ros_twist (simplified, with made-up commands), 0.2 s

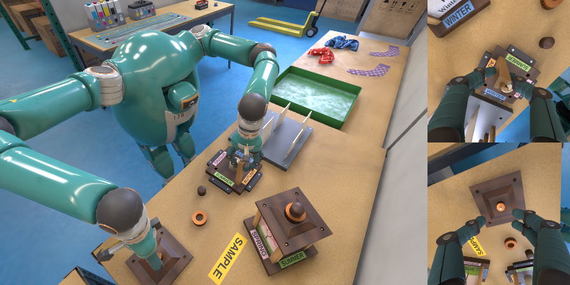R 447 -442 87, 1 1 -100, -96 27 -1, 45, tips 0 -32 145, 12 31 147, -12 30 146. L 484 -81 103, 1 -1 -100, -89 -46 -1, 28, tips 0 23 147, 12 -13 146, -12 -32 147. Base. Camera 658 -465 647, -42 54 -73, 78 62 1

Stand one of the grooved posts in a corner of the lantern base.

right_twist: {linear: {x: 0.000, y: 0.000, z: 0.000}, angular: {x: 0.00, y: 0.00, z: 0.00}}
right_gripper: {position: 0.045}
right_thumb: {thumb_x: 0.000, thumb_y: 0.000, thumb_z: 0.000}
right_index: {index_x: 0.000, index_y: 0.000, index_z: 0.000}
right_middle: {middle_x: 0.000, middle_y: 0.000, middle_z: 0.000}
left_twist: {linear: {x: 0.000, y: 0.000, z: 0.042}, angular: {x: 0.00, y: 0.00, z: 0.00}}
left_gripper: {position: 0.049}
left_thumb: {thumb_x: 0.000, thumb_y: 0.022, thumb_z: -0.003}
left_index: {index_x: 0.000, index_y: -0.055, index_z: -0.002}
left_middle: {middle_x: 0.000, middle_y: -0.016, middle_z: 0.000}
cmd_vel: {linear: {x: 0.000, y: 0.000}, angular: {z: 0.00}}
